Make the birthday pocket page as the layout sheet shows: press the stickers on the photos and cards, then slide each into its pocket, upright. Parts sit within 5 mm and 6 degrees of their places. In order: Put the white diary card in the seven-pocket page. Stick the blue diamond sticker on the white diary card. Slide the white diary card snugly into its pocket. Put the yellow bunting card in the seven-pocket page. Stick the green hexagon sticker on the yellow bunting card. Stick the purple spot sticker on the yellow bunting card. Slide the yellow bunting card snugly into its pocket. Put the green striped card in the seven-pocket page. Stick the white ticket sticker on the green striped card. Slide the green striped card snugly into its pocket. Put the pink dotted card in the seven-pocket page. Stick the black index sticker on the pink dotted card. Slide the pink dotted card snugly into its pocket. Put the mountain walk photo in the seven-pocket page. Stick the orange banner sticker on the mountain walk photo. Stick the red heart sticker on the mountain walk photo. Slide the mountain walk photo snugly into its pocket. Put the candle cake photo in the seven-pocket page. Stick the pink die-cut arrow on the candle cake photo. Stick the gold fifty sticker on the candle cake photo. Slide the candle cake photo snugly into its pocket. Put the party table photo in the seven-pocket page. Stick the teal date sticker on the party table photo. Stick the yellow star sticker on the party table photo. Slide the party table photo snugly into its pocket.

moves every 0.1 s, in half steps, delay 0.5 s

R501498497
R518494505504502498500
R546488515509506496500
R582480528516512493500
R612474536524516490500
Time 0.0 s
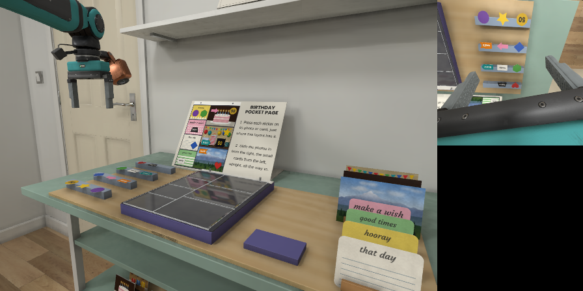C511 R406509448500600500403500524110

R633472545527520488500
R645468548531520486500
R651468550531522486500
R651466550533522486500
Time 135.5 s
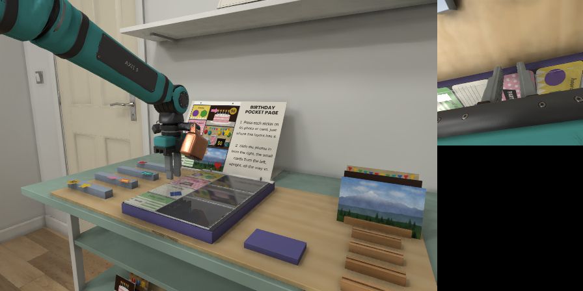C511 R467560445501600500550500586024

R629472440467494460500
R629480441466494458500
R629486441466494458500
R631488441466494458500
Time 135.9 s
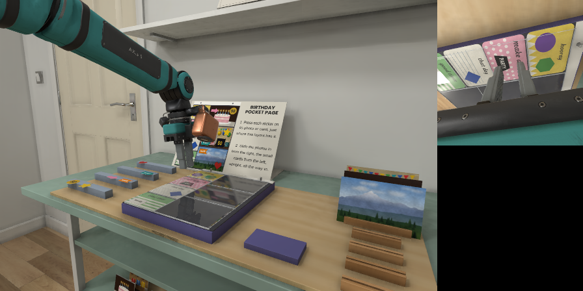C511 R480551439515598488549503587024

R630488439466494458500
R629488441467494460500
R629488441467494460500
R628488442466494458500
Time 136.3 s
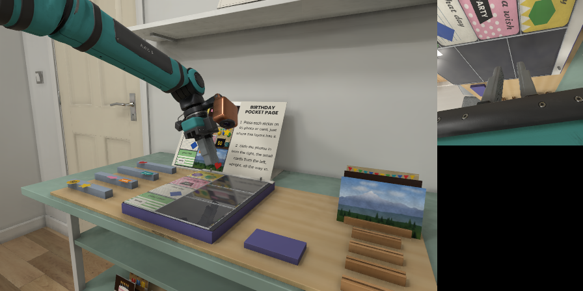C511 R499547430535590473547508588024

R628488442466494458500
R628490442466494458500
R629490441467494460500
R629498440469494463500
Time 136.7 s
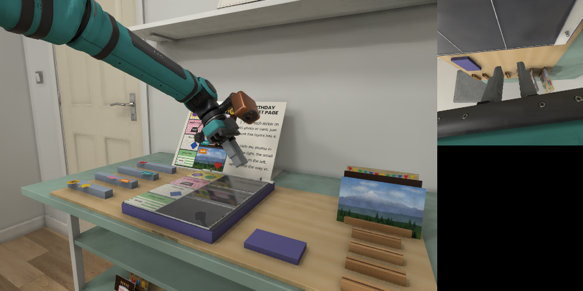C511 R519545422553575460547513588024

R622512440474496470500
R610524441481496476500
R589532448
R563530459
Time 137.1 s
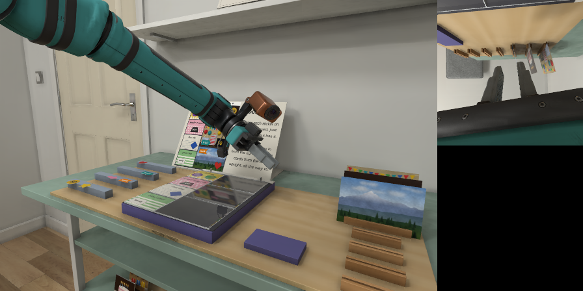C511 R539543413568554451547518586024

R536520473
R518510486
hold
hold
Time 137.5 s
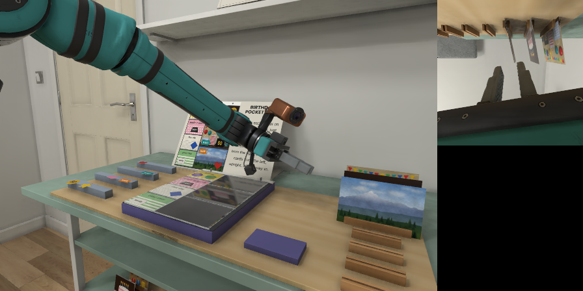C511 R559544404577535446549522584024

hold
hold
hold
hold
